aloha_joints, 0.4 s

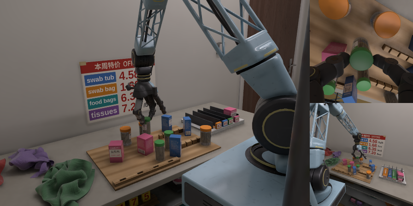R joints -25 29 -33 112 21 44 52, 662 -17 143, 2 -2 -100, 30 -95 2, 37, tips 0 -31 176, 30 107 171, 0 29 178, -30 108 170. Torso joints 500. Camera -156 552 499, 76 -58 -28, -61 -79 -4
[-0.444, 0.513, -0.584, 1.954, 0.375, 0.767, 0.914, 0.24, 0.000, -0.031, 0.176, 0.030, 0.107, 0.171, 0.000, 0.029, 0.178, -0.030, 0.108, 0.170, 0.500]

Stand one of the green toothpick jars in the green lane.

[-0.263, 0.424, -0.574, 1.941, 0.295, 0.845, 0.478, 0.15, 0.000, -0.023, 0.174, 0.030, 0.102, 0.173, 0.000, 0.015, 0.174, -0.030, 0.098, 0.175, 0.500]
